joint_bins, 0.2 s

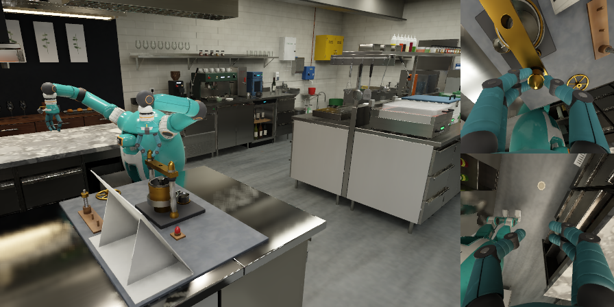R joints 133 97 -103 105 117 -101 113, 364 -382 257, 0 -1 -100, 16 -99 0, 37, tips 0 -28 145, 12 26 147, -12 27 147. L joints 131 98 -107 86 -68 104 -33, 389 488 265, 0 0 -100, 71 -70 0, 15, tips 0 17 144, 12 -16 146, -12 -15 146. Torso joints 486. Base. Camera 1219 1501 658, -78 -55 -30, -58 82 0

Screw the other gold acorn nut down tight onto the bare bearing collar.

128 128 128 128 128 128 128 76 128 128 128 128 128 128 128 128 128 126 128 131 129 127 129 49 0 128 128 128 128 128 128 128 128 128 128 128 128 128
